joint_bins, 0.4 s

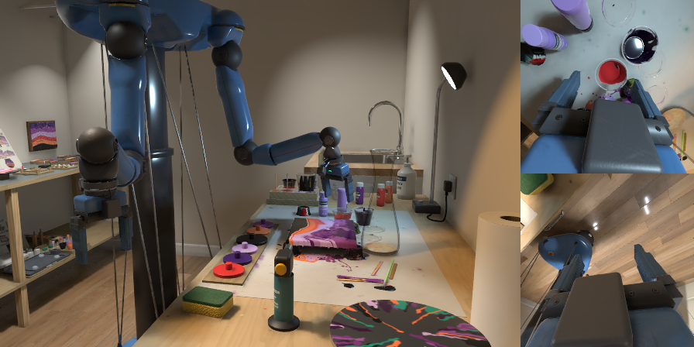R joints 45 9 104 0 -113 -45, 363 -499 132, 0 0 -100, 1 -100 0, 94. L joints 17 6 102 -14 -101 57, 463 384 111, 5 26 -96, 98 -22 -1, 94. Torso joints 757. Base. Camera 1138 -966 426, -60 78 -15, 79 61 -1

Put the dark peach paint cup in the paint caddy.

128 128 127 128 128 128 255 126 130 119 128 135 130 255 128 128 128 128
